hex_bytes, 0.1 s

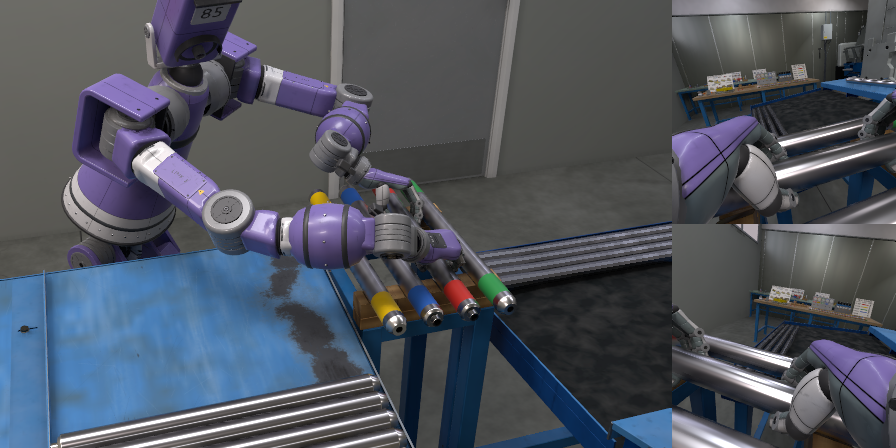R 212 859 1329, 4 87 48, 93 -20 30, 28, tips 15 25 124, 20 69 125, 4 66 125, -12 64 122. L 167 854 1474, 33 85 -41, -93 22 -30, 29, tips 14 -23 125, 21 -69 125, 4 -66 125, -13 -62 122. Base. Camera 1843, 1 50 86, 100 -2 0

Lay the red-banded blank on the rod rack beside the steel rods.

8638367697EA80681ADBD8008008008008008008008008007FF7C57E88527C9769800800800DB58008008008008008008008008008008008008027FC800
